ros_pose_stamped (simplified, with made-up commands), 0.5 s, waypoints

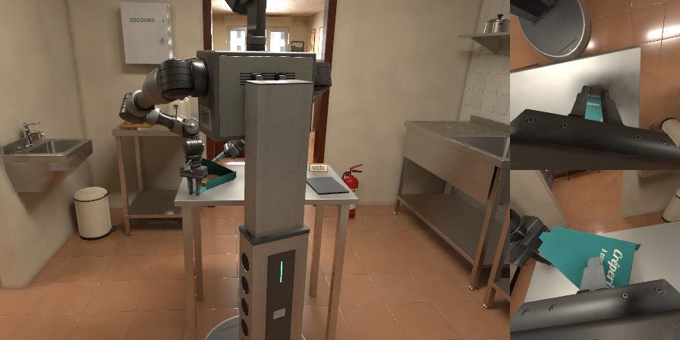R 487 -3 103, 23 77 -60, 96 -29 0, 0. L 365 136 12, 0 0 -100, 72 70 0, 24. Base. Camera -1048 528 604, 85 -41 -32, -43 -90 2
right_pose: {position: {x: 0.4874, y: -0.0031, z: 0.1035}, orientation: {x: -0.717, y: -0.534, z: -0.361, w: 0.267}}
right_gripper: {position: 0.0000}
left_pose: {position: {x: 0.3649, y: 0.1357, z: 0.0120}, orientation: {x: -0.389, y: -0.921, z: -0.001, w: 0.001}}
left_gripper: {position: 0.0238}
base: {forward: 0.0000, left: 0.0000, turn_left: 0.000}

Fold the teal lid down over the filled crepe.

right_pose: {position: {x: 0.4755, y: 0.0117, z: 0.0549}, orientation: {x: -0.702, y: -0.614, z: -0.271, w: 0.239}}
right_gripper: {position: 0.0004}
left_pose: {position: {x: 0.3658, y: 0.1352, z: 0.0115}, orientation: {x: -0.389, y: -0.921, z: -0.002, w: 0.000}}
